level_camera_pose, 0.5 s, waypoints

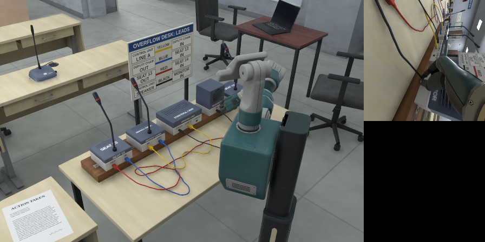R 228 1065 1720, -46 74 49, -72 1 -69, 0, tips 18 39 125, 16 54 126, 6 44 63, -10 43 57, -22 41 52. Base. Camera 1128, 0 55 84, 100 0 0
R557766680454574549428501431000t500500500i500500500m500500500r500500500l500500500 B500500500

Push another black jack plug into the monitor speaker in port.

R557766680454574549428501431016t497485500i499517499m500498508r500497509l500499505
